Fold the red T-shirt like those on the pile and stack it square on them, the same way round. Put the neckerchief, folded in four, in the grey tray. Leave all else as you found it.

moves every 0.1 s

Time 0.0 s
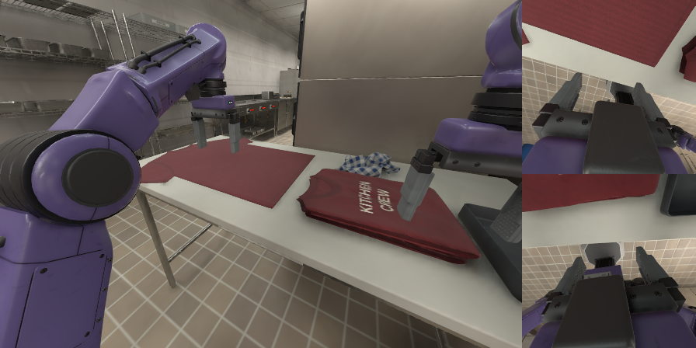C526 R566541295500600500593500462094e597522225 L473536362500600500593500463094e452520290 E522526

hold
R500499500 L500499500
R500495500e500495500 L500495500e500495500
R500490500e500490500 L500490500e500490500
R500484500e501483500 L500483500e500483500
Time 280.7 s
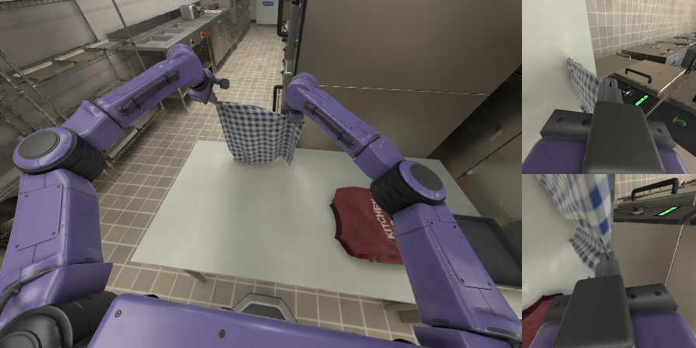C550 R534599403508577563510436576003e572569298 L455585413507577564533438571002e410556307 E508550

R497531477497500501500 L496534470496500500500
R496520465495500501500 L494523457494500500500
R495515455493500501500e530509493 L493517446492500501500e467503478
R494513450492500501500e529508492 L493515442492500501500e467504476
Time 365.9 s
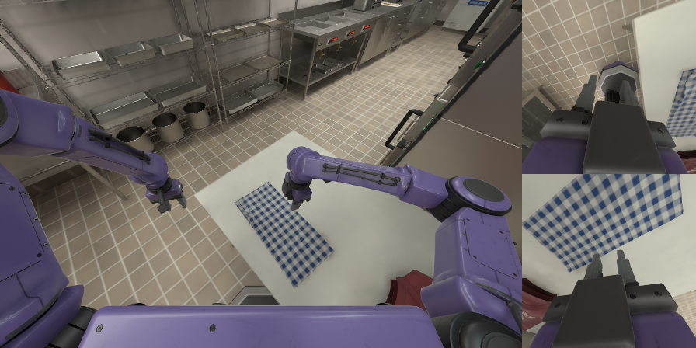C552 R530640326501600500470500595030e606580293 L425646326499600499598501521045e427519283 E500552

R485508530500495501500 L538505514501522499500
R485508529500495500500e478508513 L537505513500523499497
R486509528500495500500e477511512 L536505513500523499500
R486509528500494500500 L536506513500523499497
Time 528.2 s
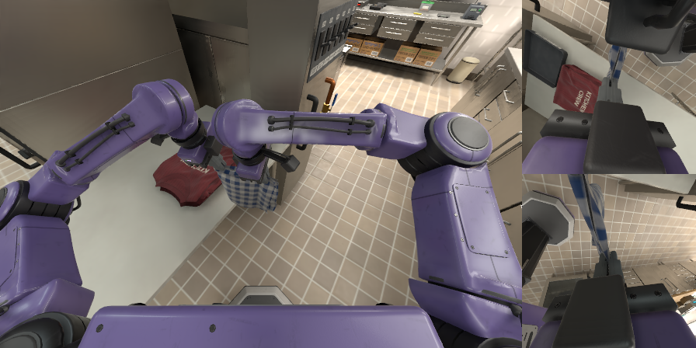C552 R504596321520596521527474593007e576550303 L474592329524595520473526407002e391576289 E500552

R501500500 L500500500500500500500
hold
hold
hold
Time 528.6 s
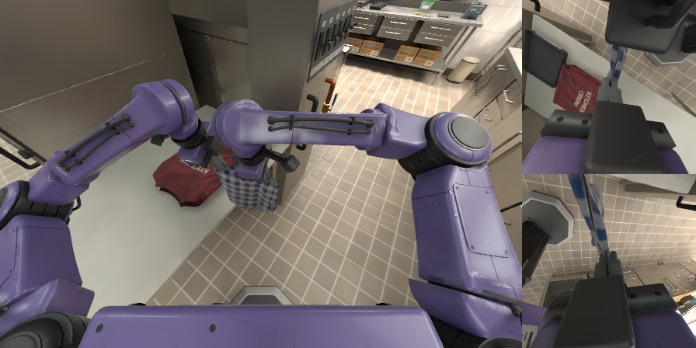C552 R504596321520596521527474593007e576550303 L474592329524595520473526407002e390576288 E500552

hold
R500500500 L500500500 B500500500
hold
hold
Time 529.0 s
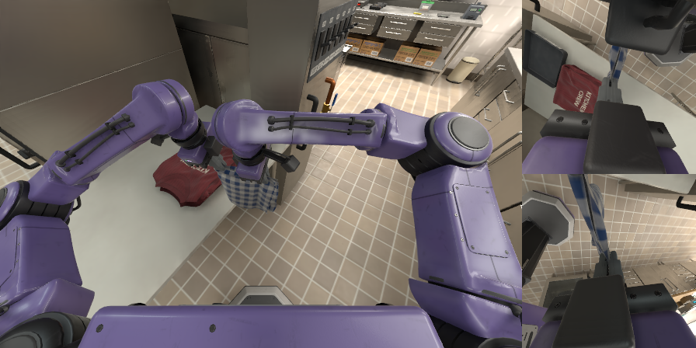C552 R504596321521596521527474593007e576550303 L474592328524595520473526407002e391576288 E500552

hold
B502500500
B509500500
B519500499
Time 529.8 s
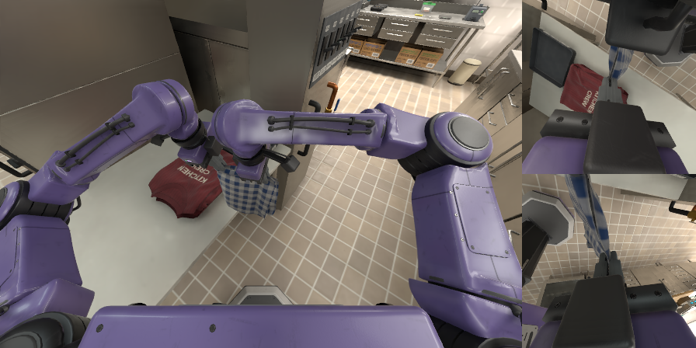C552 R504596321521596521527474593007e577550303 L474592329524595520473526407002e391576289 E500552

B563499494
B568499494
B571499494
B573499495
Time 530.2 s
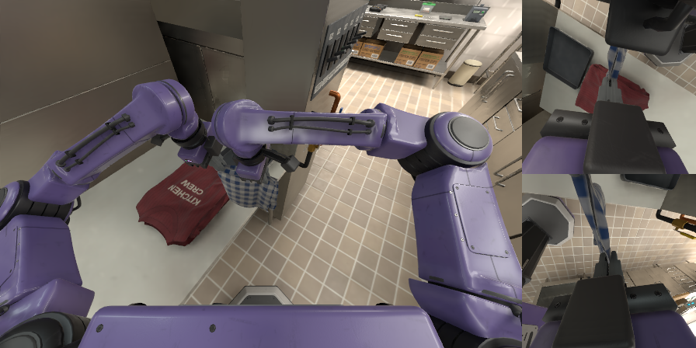C552 R504596321521596521527474593007e576550303 L474592329524595520473526407002e391576289 E500552

B573499495
B572499496
B569499496
B565499497
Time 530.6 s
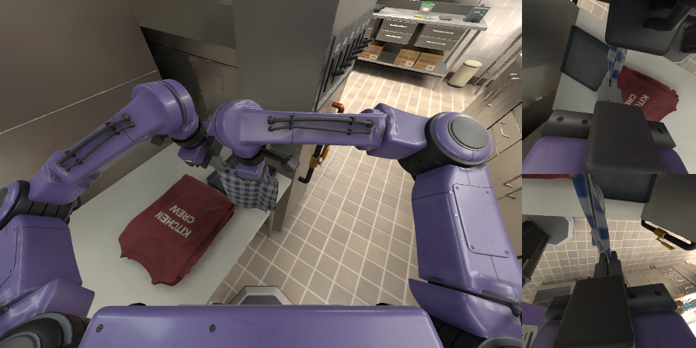C552 R504596321520596521527474593007e576550303 L474592328524595519473526407002e391576288 E500552

B559499498
B552499498
B543499499
B533499500
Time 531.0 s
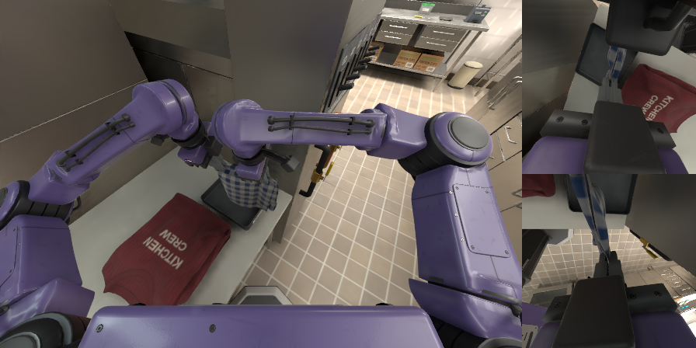C552 R504597321520596520527474593007e576550302 L474592328524595519473526407002e391576287 E500552

B523499501
B513499501
hold
hold
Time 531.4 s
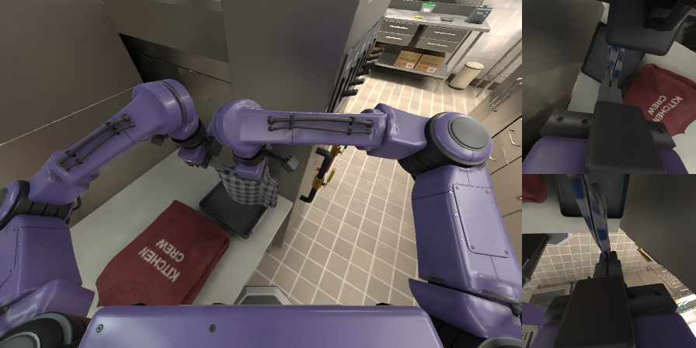C552 R504597321520596521527474593007e576550302 L474592328524595519473526407002e391576288 E500552

hold
hold
hold
hold
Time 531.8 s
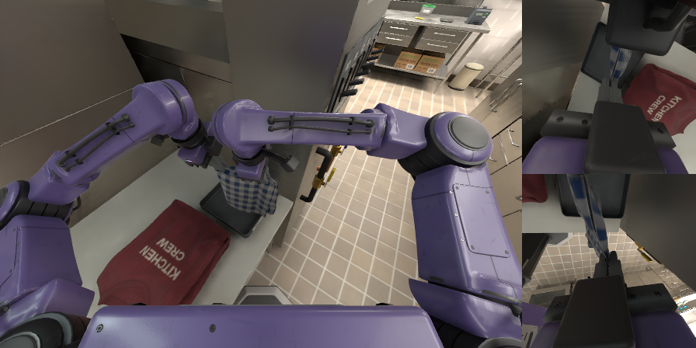C552 R504596321520596521527474593007e576550303 L474592328524595520473526407002e391576289 E500552

hold
hold
hold
B500500500
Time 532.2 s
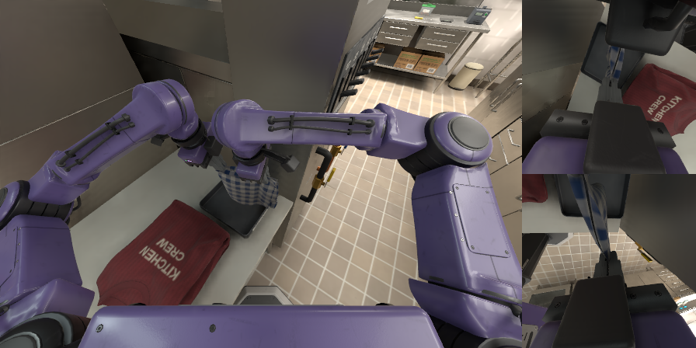C552 R504596321520596521527474593007e576550303 L474592329524595520473526407002e391576289 E500552

hold
hold
hold
hold
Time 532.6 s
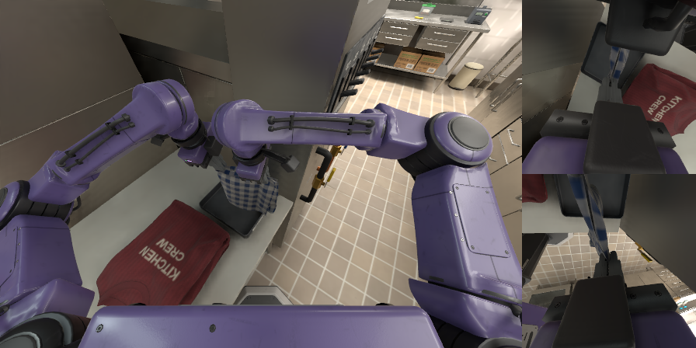C552 R504596321520596521527474593007e576550303 L474592328524595520473526407002e391576288 E500552

hold
hold
L500500500
hold
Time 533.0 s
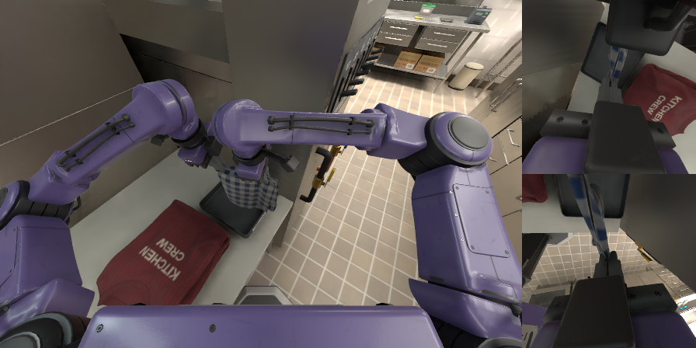C552 R504596321520596521527474593007e576550303 L474592328524595520473526407002e391576288 E500552

hold
hold
hold
hold
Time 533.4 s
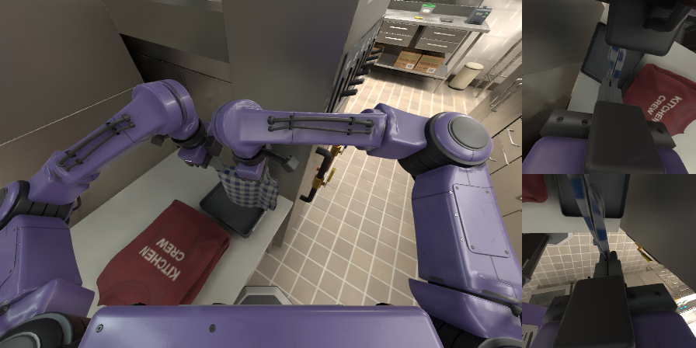C552 R504596321520596521527474593007e576550303 L474592328524595520473526407002e391576288 E500552

hold
hold
hold
hold
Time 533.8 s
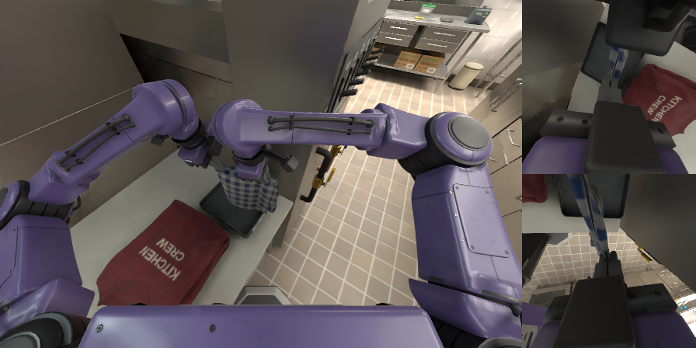C552 R504596321520596521527474593007e576550303 L474592328524595520473526407002e391576288 E500552

hold
hold
hold
hold
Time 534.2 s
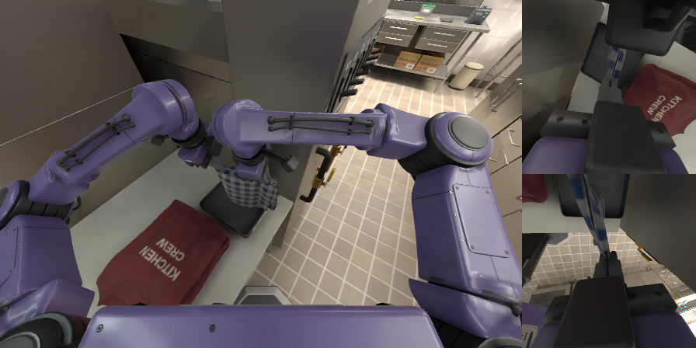C552 R504596321520596521527474593007e576550303 L474592328524595520473526407002e391576288 E500552

hold
hold
hold
hold
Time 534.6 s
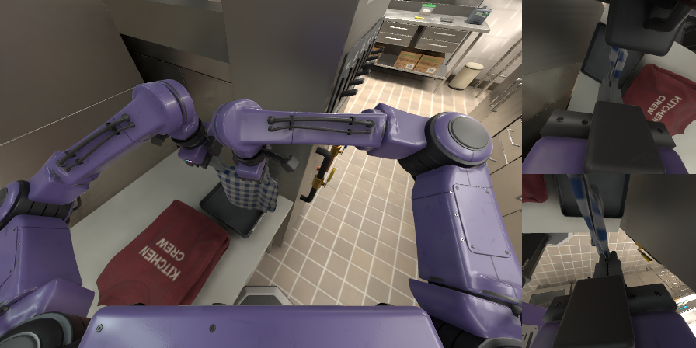C552 R504596321520596521527474593007e576550303 L474592328524595520473526407002e391576288 E500552

hold
hold
hold
R499500505501502500500 L499500507501502500500
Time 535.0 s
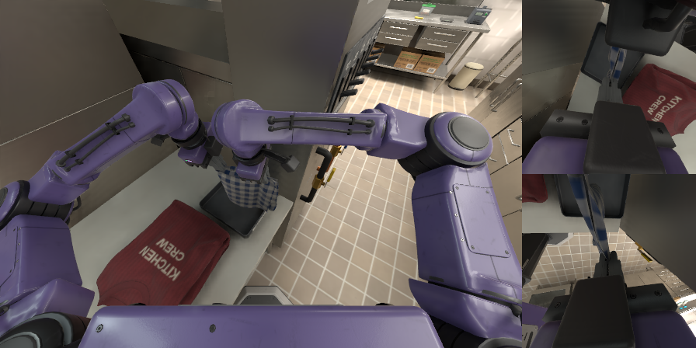C552 R504596321520596521527474593007e576550303 L474592328524595520473526407002e391576288 E500552

R497500512503503499500 L498500515502503499500
R495501520504505498500 L496501526504505498500
R494503526505507498500 L495503533506507498500
R494504529506508498500e485503503 L496505537507508498500
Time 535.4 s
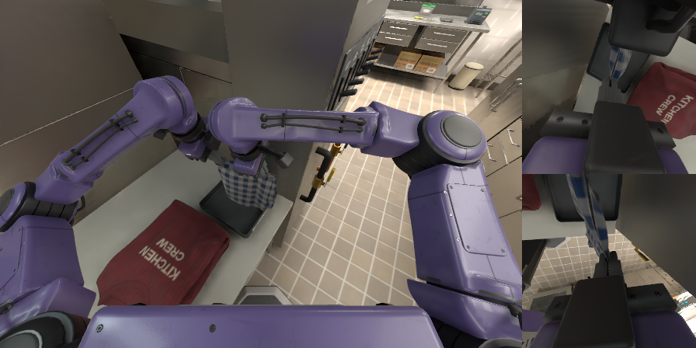C552 R503597327523594523531470590007e573549303 L473592336527594522469530410002e391578289 E500552

R495505529507508498500e485506504 L497506538507508498500e505510504
R498506529507508497500e485507504 L499507537507508498500
R499507529507508497500 L501507536507508498500e506507504
R501508529506507497500 L502508535507508497500e506505504
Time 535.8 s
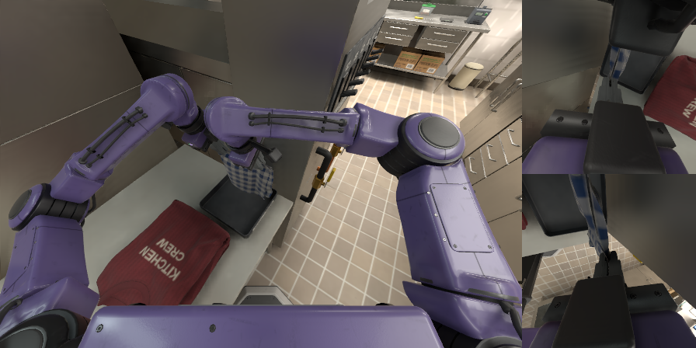C552 R501599337529592528539462584007e568551305 L473595348532591525461537416002e394582291 E500552

R501509529506506497500 L503509535507507497500
R503511529506505497500 L504511535507505497500
R504513529507505497500 L505513534507504497500
R505515529507505497500 L506515534507504497500e508506505
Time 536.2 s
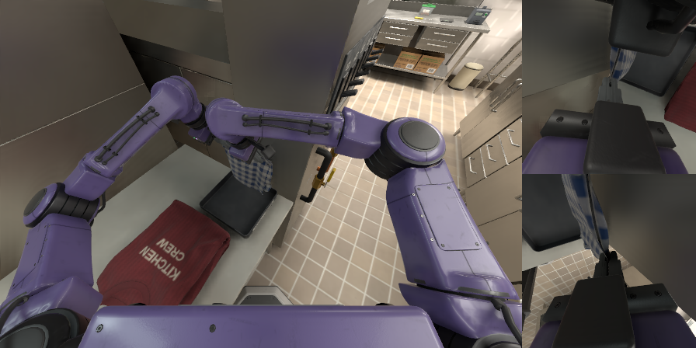C552 R502603347534588532543455578007e564554305 L474599360537588529457544422002e397584292 E500552

R506517528506504497500 L507517532507504497500
R507518527506504497500e493519504 L507517530507504497500
R507517524505504497500 L507517527506504497500
R507514520505503498500 L507514522505503497500
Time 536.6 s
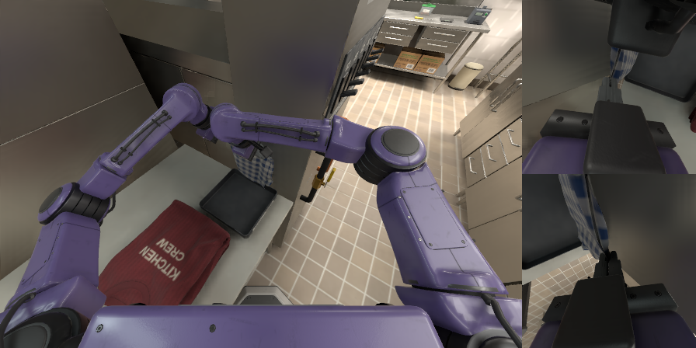C552 R504608356539585536545448573007e561560307 L476604371542585533454551427002e400587294 E500552

R505511514504502498500 L505512516504502498500
R503506508 L503506509
R502503503
L500500501
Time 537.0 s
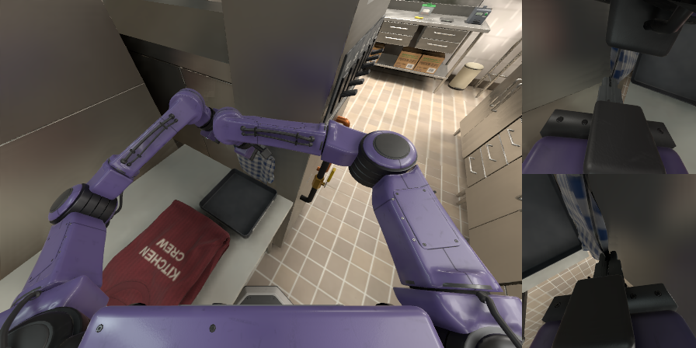C552 R505611360542583538546445570007e560562307 L478608375544583535454554430002e402589295 E500552

hold
hold
hold
hold
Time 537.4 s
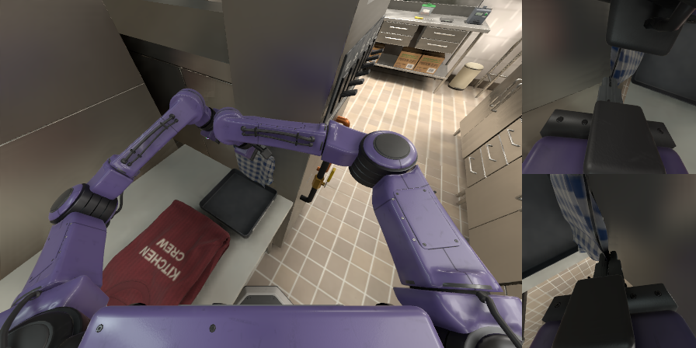C552 R505611360541583538546445570007e560562307 L478608375544583535454555430002e402589295 E500552

hold
hold
hold
hold
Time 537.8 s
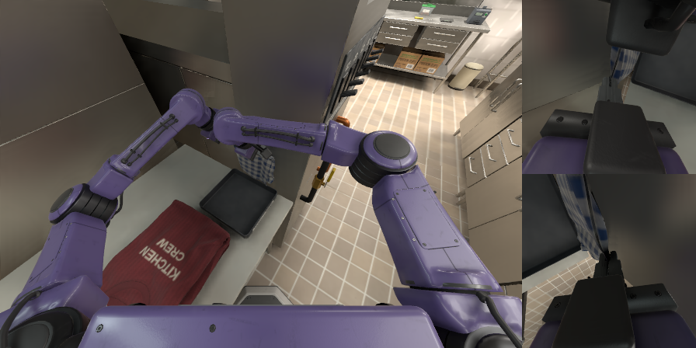C552 R505611360541583538546445570007e560562307 L478608375544583535454555430002e402589295 E500552

hold
hold
hold
hold
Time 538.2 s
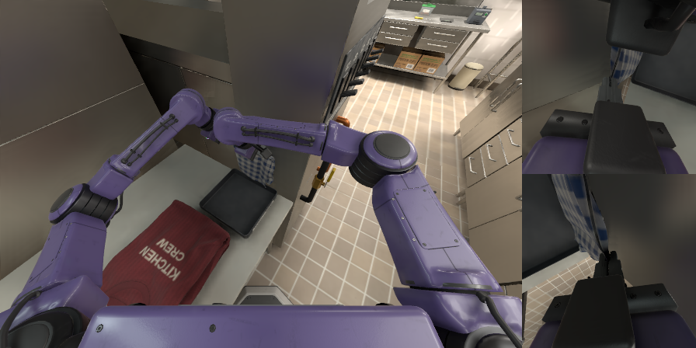C552 R505611360541583538546445570007e560562307 L478608375544583535454555430002e402589295 E500552

hold
hold
hold
hold
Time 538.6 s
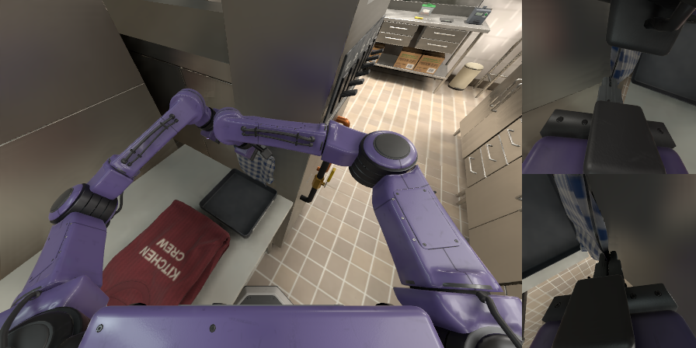C552 R505611360541583538546445570007e560562307 L478608375544583535454555430002e402589295 E500552

hold
hold
hold
R501505500 L500505501
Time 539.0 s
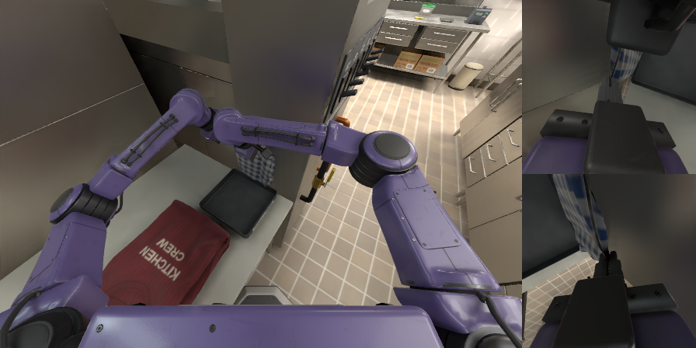C552 R505611360541583538546445570007e560562307 L478608375544583535454555430002e402589295 E500552

R501511501 L501510501
R502518501e502513501 L502517501e502510498
R502521501 L502521501e502512498
R502523500499500501500 L502523501e501512497
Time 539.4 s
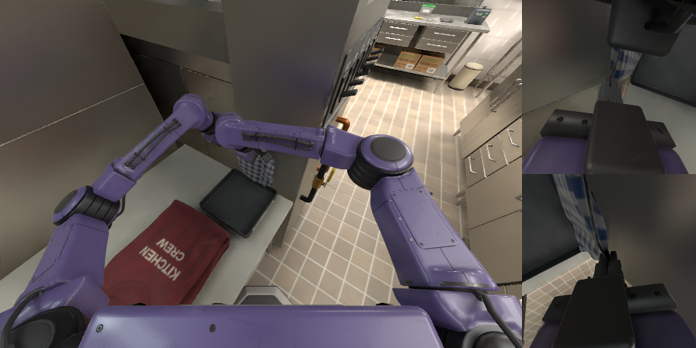C552 R506616361541583538546445570007e560565307 L478612376544583535454554430002e403591295 E500552

R501522499 L500521500e499511496
R498520495 L497518496
R495517491 L494517491
R491515485 L490515486
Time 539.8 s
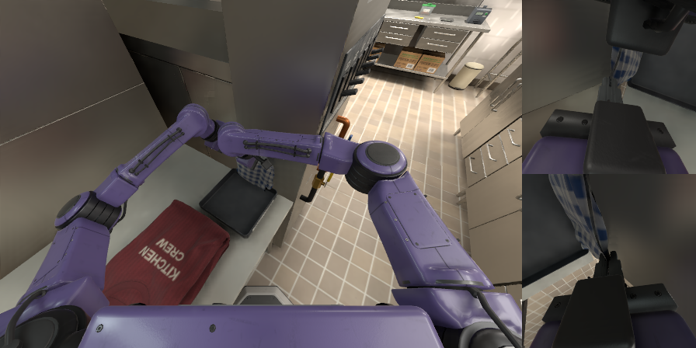C552 R505623359541583537546446570007e560569307 L478619374544583535454555430002e401594293 E500552

R488514481 L488515482
R487514479 L487514480
R488514480 L486514479
R489514481e492506500 L487514481e484507482
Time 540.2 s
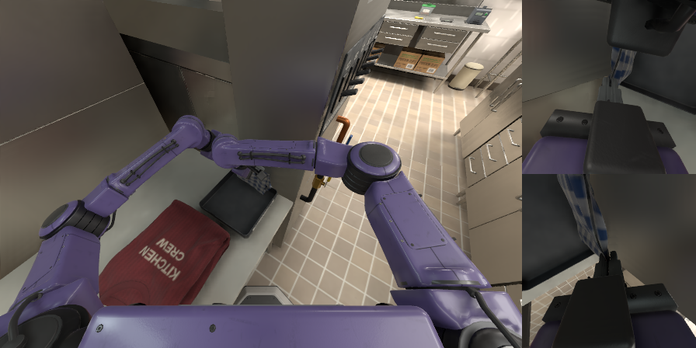C552 R502627354541583537546446570007e558569308 L474624369544582536454555430002e395596287 E500552

R489515483 L488515482
R490515484 L489516484
R490516484 L489516484
R490516483 L489516484
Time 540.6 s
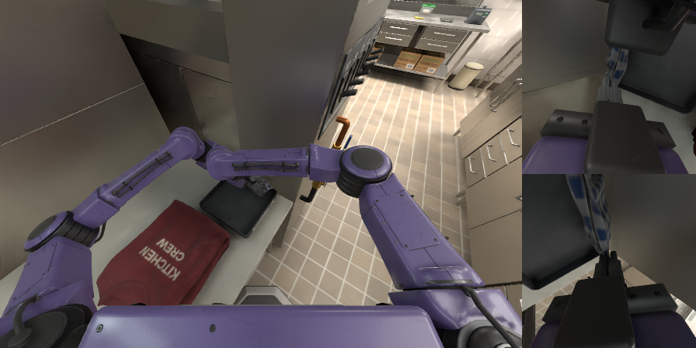C552 R498633348541583537546446570007e555572307 L470629363544582536454555430002e390598281 E500552

R490516484 L489516484
R490516484e490509499 L489516485
R490516485e492509498 L490516485
R491517485e492512498 L490516485
